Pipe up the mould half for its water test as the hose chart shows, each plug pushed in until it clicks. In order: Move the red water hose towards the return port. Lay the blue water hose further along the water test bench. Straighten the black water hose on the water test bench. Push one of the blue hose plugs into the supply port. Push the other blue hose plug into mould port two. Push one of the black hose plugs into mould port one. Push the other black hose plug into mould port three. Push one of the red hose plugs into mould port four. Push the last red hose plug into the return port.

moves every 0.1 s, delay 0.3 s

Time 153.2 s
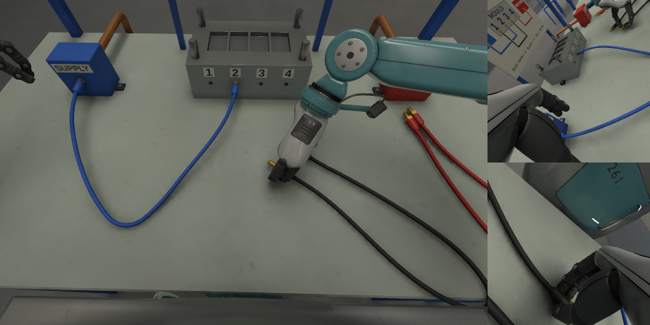C559 R525598310483598509447499415016t515530625i525559627m507561626e605541297 L401561326500600500423500437096t515512623i521396625m504393625e375553255 E501559

Rt503527490i497486493m499489495
Rt503525491
Ri497484494m500489495
Ri496485494
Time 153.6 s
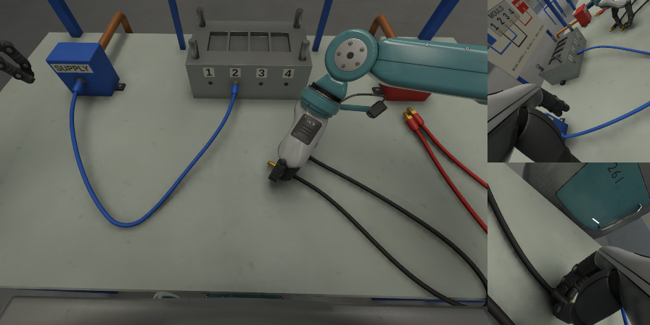C559 R525598310483598509447499415011t515532624i524558626m506559625e605541297 L401561326500600500423500437096t515512623i521396625m504393625e375553255 E501559

hold
hold
hold
hold
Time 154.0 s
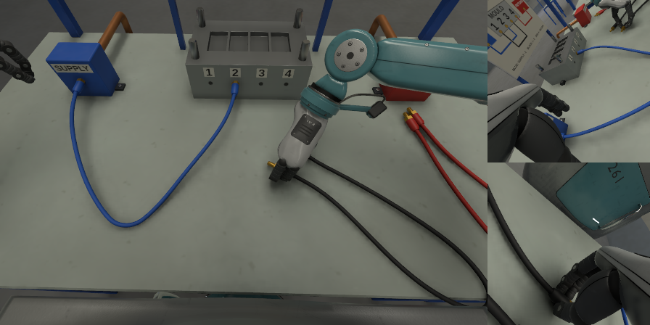C559 R525598310483598509447499415011t514532624i524558626m507559624e605541297 L401561326500600500423500437096t515512623i521396625m504393625e375553255 E501559

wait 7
Rt504525490m498491496
hold
hold
R500492502
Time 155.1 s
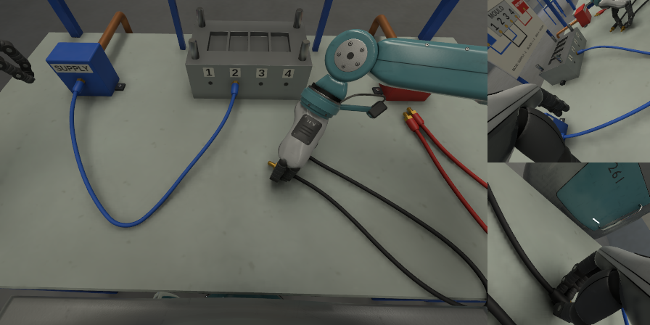C559 R525598310483598509447499415011t514532624i524558626m507558624e605541297 L401561326500600500423500437096t515512623i521396625m504393625e375553255 E501559

R498478504501501500500
R491465508499506500500t504521492i498487495m500492497
R484460512498511500500t503517494i499489496m500494498e491479507
R479466516497515500500e488480508
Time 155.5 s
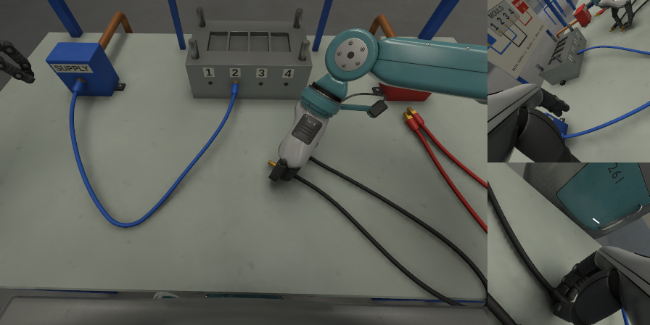C559 R525596310484598510447500415011t514532624i523558626m506559624e605540297 L401561325500600500423500437096t515512623i521396625m504393625e375553254 E501559

R477476518497516500500t503518494
R477485519498517501500t503519493i497489496m499493497
R477491519498517502500t503522492i497488495m499491496
R477495519498517502500t504524491i496487495m499490496
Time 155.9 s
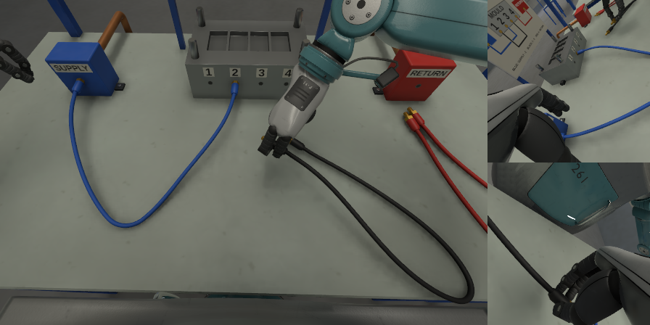C559 R518581316486599509433497426011t515532624i525557626m506559625e600532300 L401561325500600500423500437096t515512623i521396625m504393625e375553255 E501559

R477497519498517502500t503518494i497490496m500493497
R477499518498517502500t504520493i497489496m500492497e487495505
R477501518499517502500t504523492i498487495m500491496
R477501519499517502500t504525491i497486495m499490496
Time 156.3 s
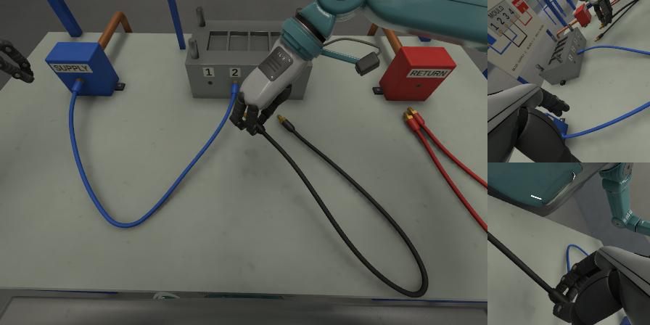C559 R507577324486599509416493445011t514532624i524557626m506559625e594531303 L401561325500600500423500437096t515512623i521396625m504393625e375553255 E501559

R477503519498517502500
R477505519498517502500
R477507519497516502500
R478512519495516502500e480502505
